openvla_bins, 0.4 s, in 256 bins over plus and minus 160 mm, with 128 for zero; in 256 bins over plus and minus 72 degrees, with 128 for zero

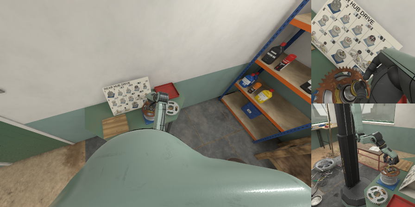R -37 5 934, 0 54 84, -50 -73 47, 12, tips 22 34 129, 23 78 130, 8 52 85, -13 48 75. Base. Head -14 58. Camera 993, 0 -53 -85

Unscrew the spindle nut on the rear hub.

129 129 127 128 155 170 29 128 128 128 128 128 128 128 128 129 128 128 129 128 128 128 128 128
